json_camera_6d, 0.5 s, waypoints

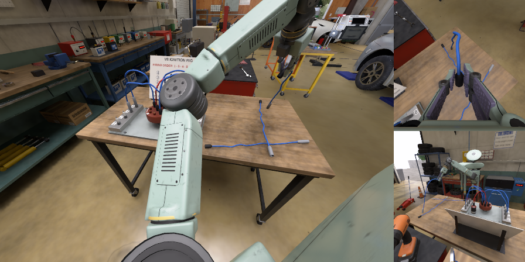R 339 -241 515, 40 31 86, 63 59 -51, 18. Base. Head -29 41. Camera 1350, 0 -75 -66
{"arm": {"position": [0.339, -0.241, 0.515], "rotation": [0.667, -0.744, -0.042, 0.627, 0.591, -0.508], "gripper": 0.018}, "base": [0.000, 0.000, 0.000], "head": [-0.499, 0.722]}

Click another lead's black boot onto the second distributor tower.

{"arm": {"position": [0.217, -0.285, 0.470], "rotation": [0.595, -0.698, -0.399, 0.480, 0.707, -0.520], "gripper": 0.000}, "base": [0.000, 0.000, 0.000], "head": [-0.498, 0.722]}
